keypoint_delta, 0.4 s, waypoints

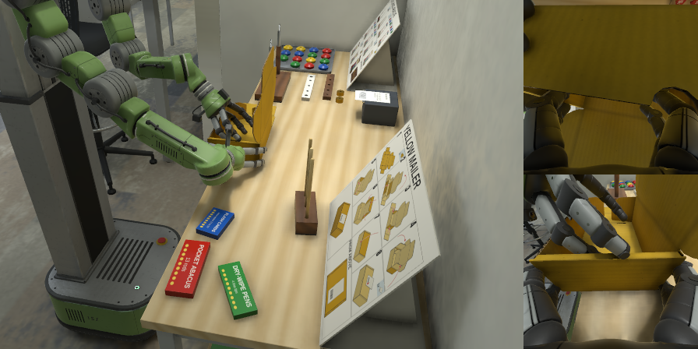R -64 704 1103, 15 42 89, 99 0 -17, 126, tips 18 -83 137, 18 82 140, -18 78 143, -18 -84 140. L -48 674 1163, 68 67 -31, 28 15 95, 92, tips 18 55 147, 18 -53 147, -18 -70 143, -18 55 147. Base. Camera 1583, 1 58 82, 100 -2 0

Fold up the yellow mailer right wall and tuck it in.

R499504504499500500499502500t500515506i500469510m500456507r500548510 L501509497496499508499513515t500500500i500497500m500517504r500500500 B500500500
